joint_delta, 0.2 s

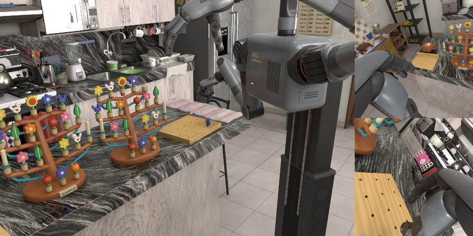R joints -12 1 94 121 54 -91 -57, 70 -643 201, 12 -21 -97, 90 -38 20, 20, tips 17 21 124, 26 71 125, 6 44 75, -13 40 66. L joints 78 100 -40 106 119 -73 27, 530 278 641, -2 -34 -94, -96 26 -7, 96, tips 17 13 122, 29 -106 123, 6 -107 125, -18 -107 121. Torso joints 885. Base. Camera 836 969 743, -33 -88 -35, -93 36 -3

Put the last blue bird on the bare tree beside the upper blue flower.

R482483509434541514411500t500500500i500500500m500500499r500500500 L501498500499499499501500 B500500500
